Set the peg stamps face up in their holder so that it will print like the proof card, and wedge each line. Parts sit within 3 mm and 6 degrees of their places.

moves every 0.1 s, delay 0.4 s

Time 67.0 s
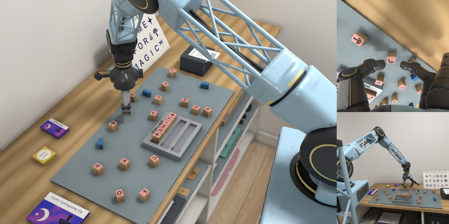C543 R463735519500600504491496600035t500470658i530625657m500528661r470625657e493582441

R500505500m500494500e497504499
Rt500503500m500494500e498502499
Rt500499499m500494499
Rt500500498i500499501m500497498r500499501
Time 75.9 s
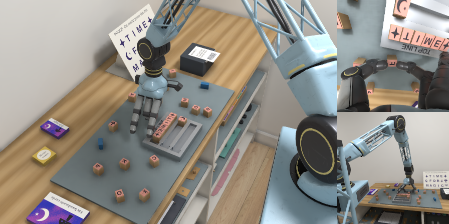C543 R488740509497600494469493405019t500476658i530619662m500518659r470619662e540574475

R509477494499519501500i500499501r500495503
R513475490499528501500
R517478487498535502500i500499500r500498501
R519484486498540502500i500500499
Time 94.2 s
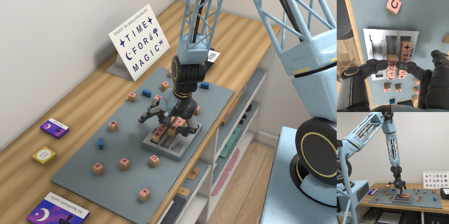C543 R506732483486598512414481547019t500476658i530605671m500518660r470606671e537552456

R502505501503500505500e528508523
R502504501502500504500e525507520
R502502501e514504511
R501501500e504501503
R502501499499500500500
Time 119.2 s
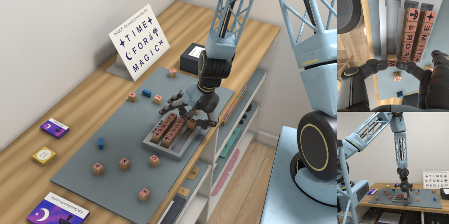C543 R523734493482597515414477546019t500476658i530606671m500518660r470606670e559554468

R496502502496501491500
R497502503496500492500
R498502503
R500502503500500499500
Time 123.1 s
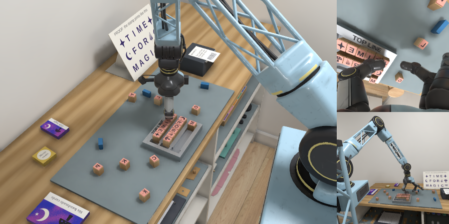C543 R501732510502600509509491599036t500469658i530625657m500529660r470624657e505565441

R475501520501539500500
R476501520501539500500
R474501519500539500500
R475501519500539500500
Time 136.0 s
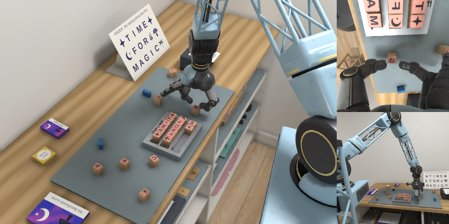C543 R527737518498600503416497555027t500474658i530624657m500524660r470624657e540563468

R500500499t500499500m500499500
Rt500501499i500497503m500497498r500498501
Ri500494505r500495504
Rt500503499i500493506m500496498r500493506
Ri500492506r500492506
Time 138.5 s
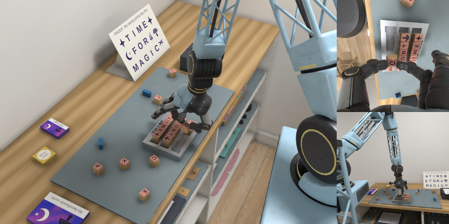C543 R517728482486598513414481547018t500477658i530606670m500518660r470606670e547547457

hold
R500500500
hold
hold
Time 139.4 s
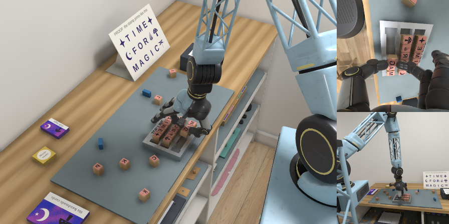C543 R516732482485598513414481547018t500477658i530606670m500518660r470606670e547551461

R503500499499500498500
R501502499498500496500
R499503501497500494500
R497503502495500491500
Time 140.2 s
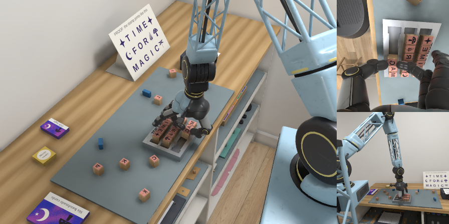C543 R517734482493600507413491548019t500477658i530606670m500518660r470606670e536553457

R504502505500500502500
R502501503499500502500
R500501501
hold
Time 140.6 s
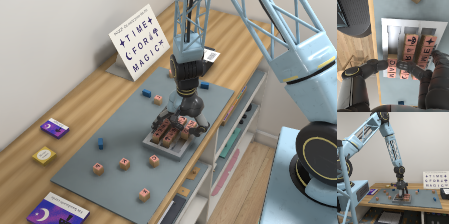C543 R517735483503600502412501548018t500477658i530606670m500518660r470606670e524555450

hold
Rt500502499m500497499
R500500500t500501500m500499500
R500498500t500499500m500501500
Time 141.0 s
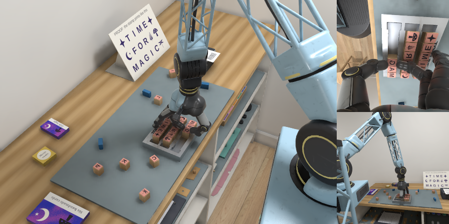C543 R518736485500600501412500548018t500477658i530606670m500518660r470606670e528555454

R500496500
R499493503500499500500t500498500m500502500
R499491509500498500500t500496500i500508495m500505500r500508495
R497492522500495500500t500494500i500512492m500508500r500512492
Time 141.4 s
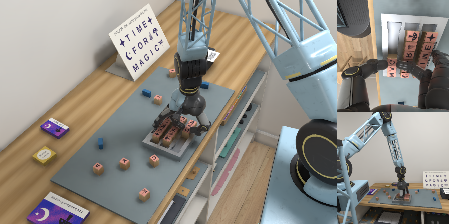C543 R518736485500600501412499548019t500477658i530606670m500518660r470606670e528555454

R496495535500491500500t500494500i500515490m500508500r500513491
R494498550500487500500r500511492
R493500560500485499500t500498500i500507494r500508494
R492500566500484499500r500505496
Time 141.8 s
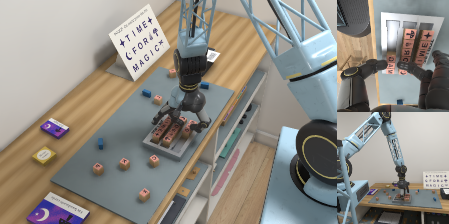C543 R517733487500600502411499546024t500474658i530609668m500521660r470609668e529554453

R491500566500483500500
R491500566500483501500i500502498
R492500566500483501500
R492500566500484500500
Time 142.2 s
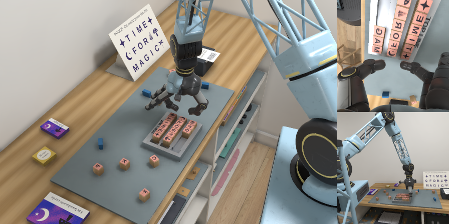C543 R515732508501600501404500529035t500470658i530622659m500528660r470623658e531558458

R492500566501484500500
R491501566501483501500e508537526
R492503565501483501500
R492505559501485500500
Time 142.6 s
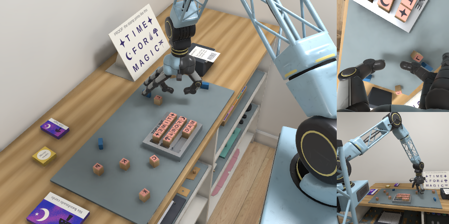C543 R511732535501600500400501505036t500469658i530624657m500528660r470624658e536568470

R493507551501488500500
R495506537501491501500
R497505523501494501500
R499502510
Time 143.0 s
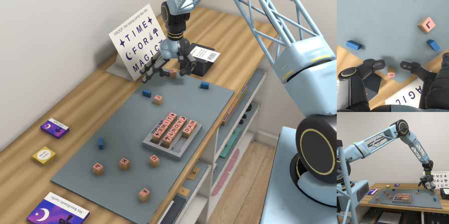C543 R507733561501600500402501481036t500469658i530624657m500528660r470624658e539583481

hold
R500500500
hold
hold
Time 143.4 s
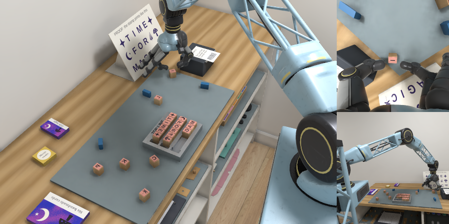C543 R506735575501600500405500469036t500469658i530624657m500528660r470624658e541598488

hold
R500506498t500502500m500498500
R499512498500499500500t500506500m500495500
R499514498m500495500
R500509499m500495500
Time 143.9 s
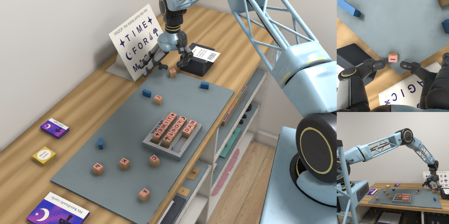C543 R506735575500600500405500470036t500469658i530624657m500528660r470624658e541598488

R501504499t500503500m500495500
Rt500503500m500495500
Rm500495500
Rt500504499m500495499
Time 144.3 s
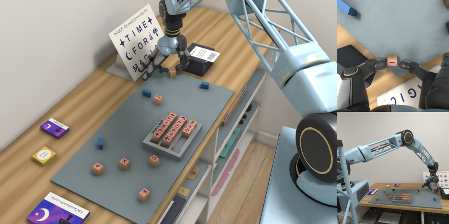C543 R505739574500600500405501469027t500474658i530624657m500524660r470624658e541601489

Rt500500498i500499501m500497498
Rt500501498i500495504m500496497r500496503
Ri500493506r500493505
Rt500503499i500492506m500496499r500493506
R500497500i500493506r500492506
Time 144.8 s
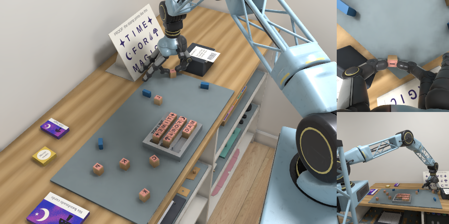C543 R505740574500600500405500469020t500476659i530624657m500519661r470624658e541601489

R500493498500501501500i500492505r500492506
R501485490500503501500i500493505r500495504
R502479479500505501500i500492505r500495503
R503475463500508502500
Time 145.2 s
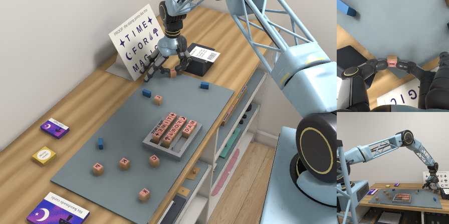C543 R505740574500600500405501469019t500476658i530618662m500518659r470618662e541601489

R504475450500512503500i500496503r500499500
R505480440500514503500r500497501
R505486435499515503500
R505494433499516504500
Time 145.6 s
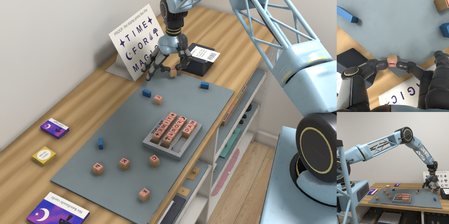C543 R506735570499600501404499472019t500476658i530609668m500518660r470612668e542594486

R506497434499516504500
R507499434500516504500
R505499434500515503500
R505500433500515503500
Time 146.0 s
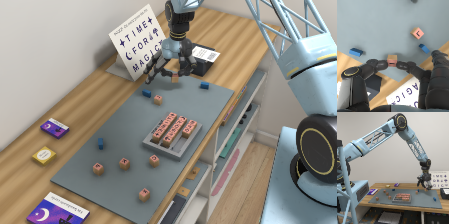C543 R508727548495600502401495490019t500476658i530606671m500518660r470607670e543572476

R506500433500515503500
R507500434501516503500
R506500435501516503500
R505500440501514503500
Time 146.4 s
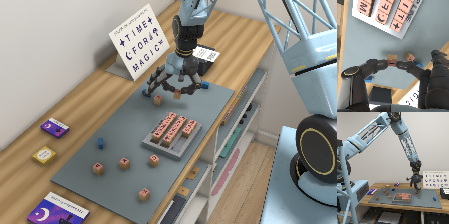C543 R510727522490599505401489513019t500476658i530605671m500518660r470606670e544558466

R504501448500511503500
R504503463500508502500
R502505477500505501500
R500509490
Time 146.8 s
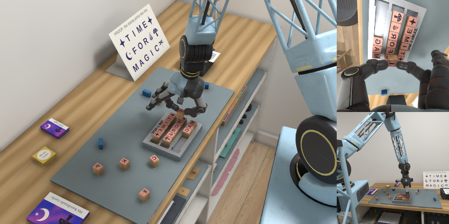C543 R513726495487599510407484534019t500476658i530605671m500518660r470606670e545549457

R500512497499501500500
R500511500
R500508500
hold
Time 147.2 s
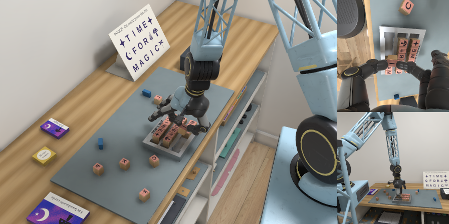C543 R514727479485598513413481546019t500476658i530605671m500518660r470606670e546547455

hold
hold
R501504501499500497500
R501506501498500495500
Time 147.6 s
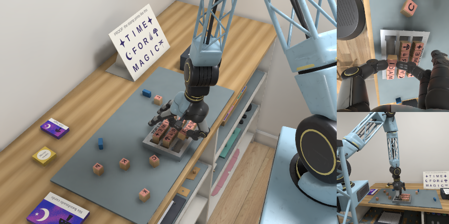C543 R514732478485598512414481547019t500476658i530605671m500518660r470606670e545550459

R499505501
R500502501
R503500500500500499500
R503501499499500498500
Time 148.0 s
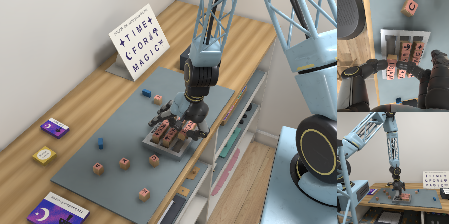C543 R515732478486598512413482547019t500476658i530605671m500518660r470606670e543551458

R501502499498500496500
R499503501497500494500
R497503502496500492500
R496502502495500490500
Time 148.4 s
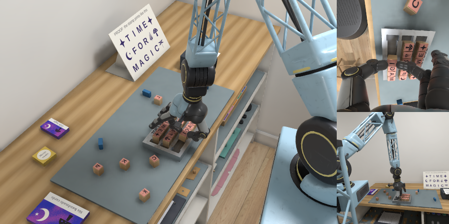C543 R515734478490599510413486547019t500476658i530605671m500518660r470606670e539552457

R497502503496500492500
R499502503499500496500
R501503503500501500500
R502502502500500502500
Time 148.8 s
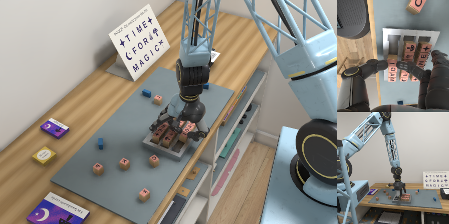C543 R515735479497600506412494547019t500477658i530605671m500518660r470606670e529553451

R501502501500500502500
hold
hold
hold
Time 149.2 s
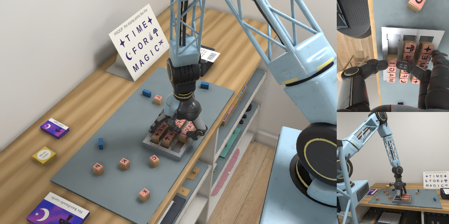C543 R515736480503600503412501548019t500477658i530605671m500518660r470606670e520555447

hold
hold
hold
hold
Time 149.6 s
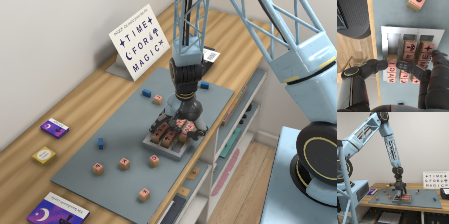C543 R515736480501600503412500548019t500476658i530605671m500518660r470606670e523555449

hold
R500500500499500500500t500501500m500497499
R500499500m500499500
R500498500t500499500m500501500
R499496499
R497493497500501500500t500498500m500502500
R494491494500503500500t500496500i500509494m500506500r500508495
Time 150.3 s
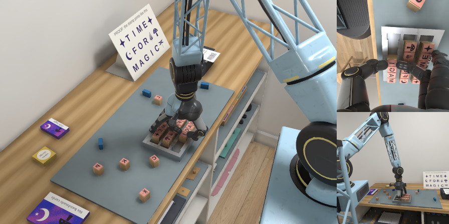C543 R515736480501600502412500548019t500476658i530605671m500518660r470606670e523555449

R486492486500507501500t500493500i500514491m500509500r500512492
R477495477500511501500t500495500i500515489m500508500r500512492
R467498468501515501500i500511492r500510493
R460501462501518502500i500506494r500508494
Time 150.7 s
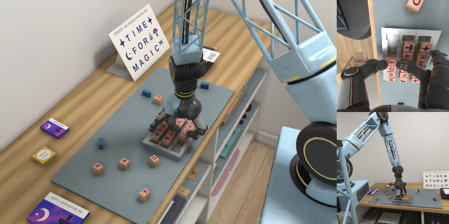C543 R514734479501600502413500549021t500475658i530606671m500519660r470606670e523554448

R460505461500518502500i500504497
R466507466500516502500i500503497r500503497
R475506476500511501500
R484504484500507501500
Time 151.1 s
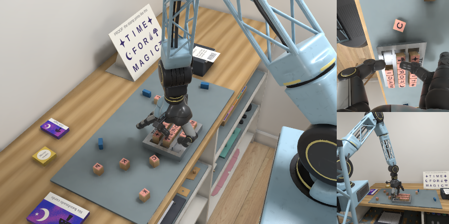C543 R504732469500600503422498563035t500470658i530622659m500527660r470620661e518552440

R493502493
hold
hold
hold
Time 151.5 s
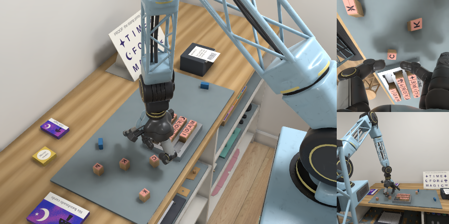C543 R491735457499600503436496577036t500469658i530622660m500528660r470624657e507553429

R500506500500499500500t500502500i500503497m500498500
R501512500501498500500t500506500m500495500
R501514500m500495500
R500510500i500503497m500495500
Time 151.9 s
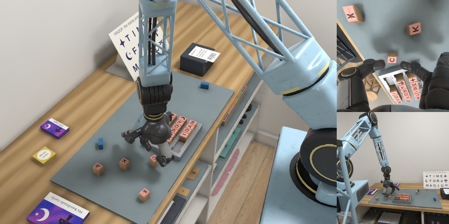C543 R490735456498600503438496578036t500469658i530622659m500528660r470625657e506554428

R500505500t500503500m500495500
Rm500495500
Rt500503500m500495500
Rt500499500m500499500
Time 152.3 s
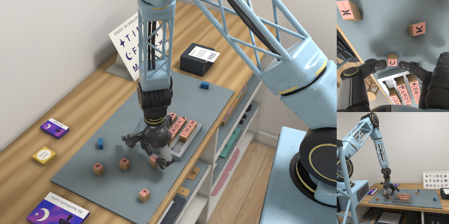C543 R490739456498600504436496577027t500474658i530621660m500524660r470625657e505557431

Rt500501498i500502498m500497498r500498502
Ri500499501m500496498r500494505
Rt500503498i500497503m500495498r500493506
R500499500i500496503m500496499r500492506
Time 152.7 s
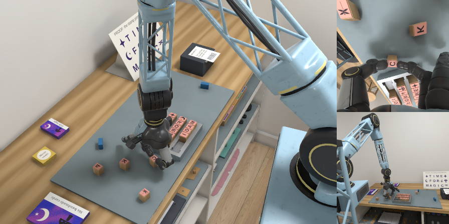C543 R490740456498600504436496577021t500476659i530621660m500519661r470625657e505558432

R500497500i500496503r500492506
R501493501i500496503r500492506
R506486505501497501500t500503499i500495503r500493505
R512480510502494501500r500493505
